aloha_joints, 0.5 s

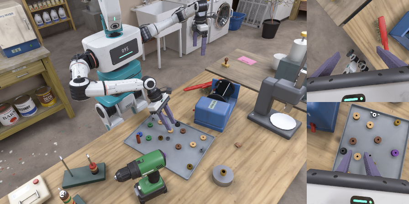R joints 98 32 -103 97 -105 65 56, 574 -103 58, 41 11 -91, 25 -97 0, 41. L joints 121 72 -93 102 106 -114 89, 387 399 230, 0 0 -100, 83 -56 0, 128. Torso joints 381. Base. Camera 1075 -649 832, -58 51 -64, 71 70 -9
[2.120, 1.261, -1.632, 1.781, 1.845, -1.983, 1.552, 1.00, 1.713, 0.556, -1.797, 1.694, -1.826, 1.140, 0.973, 0.32, 0.381, 0.000, 0.000, 0.000]

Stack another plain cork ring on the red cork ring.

[2.120, 1.261, -1.632, 1.781, 1.846, -1.983, 1.552, 1.00, 1.697, 0.560, -1.805, 1.698, -1.848, 1.123, 0.983, 0.32, 0.381, 0.000, 0.000, 0.000]
